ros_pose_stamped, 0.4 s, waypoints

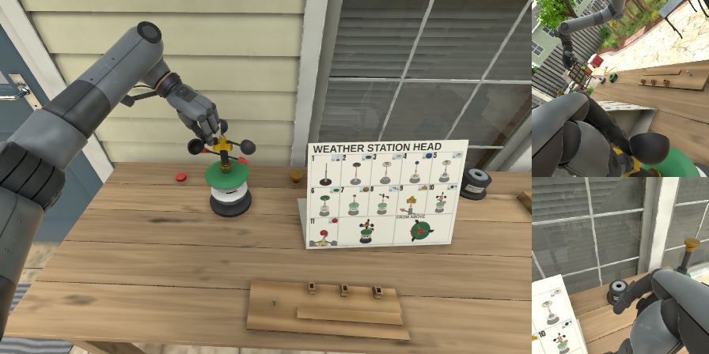R 497 -556 1082, 29 50 -82, 79 -61 -9, 31, tips 17 14 124, 26 78 125, 6 43 75, -13 40 66. L 649 198 1032, 11 -22 -97, 41 90 -16, 0, tips 17 -38 124, 24 -55 125, 6 -44 68, -13 -42 60. Base. Head 5 44. Camera 132 6 1403, 72 6 -69, 8 -100 0
right_pose: {position: {x: 0.4974, y: -0.5560, z: 1.0817}, orientation: {x: -0.861, y: -0.410, z: -0.248, w: 0.170}}
right_gripper: {position: 0.0307}
right_thumb: {thumb_x: 0.0168, thumb_y: 0.0137, thumb_z: 0.1237}
right_index: {index_x: 0.0264, index_y: 0.0785, index_z: 0.1251}
right_middle: {middle_x: 0.0056, middle_y: 0.0435, middle_z: 0.0749}
right_ring: {ring_x: -0.0131, ring_y: 0.0404, ring_z: 0.0664}
left_pose: {position: {x: 0.6485, y: 0.1976, z: 1.0319}, orientation: {x: 0.205, y: 0.971, z: -0.097, w: 0.075}}
left_gripper: {position: 0.0000}
left_thumb: {thumb_x: 0.0172, thumb_y: -0.0376, thumb_z: 0.1236}
left_index: {index_x: 0.0242, index_y: -0.0548, index_z: 0.1249}
left_middle: {middle_x: 0.0056, middle_y: -0.0444, middle_z: 0.0675}
left_ring: {ring_x: -0.0134, ring_y: -0.0415, ring_z: 0.0598}
base: {forward: 0.0000, left: 0.0000, turn_left: 0.000}
head: {pan: 0.081, tilt: 0.765}

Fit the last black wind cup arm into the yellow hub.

right_pose: {position: {x: 0.4975, y: -0.5552, z: 1.0818}, orientation: {x: -0.861, y: -0.410, z: -0.248, w: 0.170}}
right_gripper: {position: 0.0314}
right_thumb: {thumb_x: 0.0170, thumb_y: 0.0135, thumb_z: 0.1237}
right_index: {index_x: 0.0268, index_y: 0.0781, index_z: 0.1251}
right_middle: {middle_x: 0.0056, middle_y: 0.0440, middle_z: 0.0743}
right_ring: {ring_x: -0.0133, ring_y: 0.0403, ring_z: 0.0659}
left_pose: {position: {x: 0.6486, y: 0.1967, z: 1.0237}, orientation: {x: 0.205, y: 0.971, z: -0.097, w: 0.075}}
left_thumb: {thumb_x: 0.0190, thumb_y: -0.0426, thumb_z: 0.1221}
left_index: {index_x: 0.0241, index_y: -0.0503, index_z: 0.1236}
left_middle: {middle_x: 0.0056, middle_y: -0.0443, middle_z: 0.0667}
left_ring: {ring_x: -0.0135, ring_y: -0.0415, ring_z: 0.0590}
base: {forward: 0.0000, left: 0.0000, turn_left: -0.001}
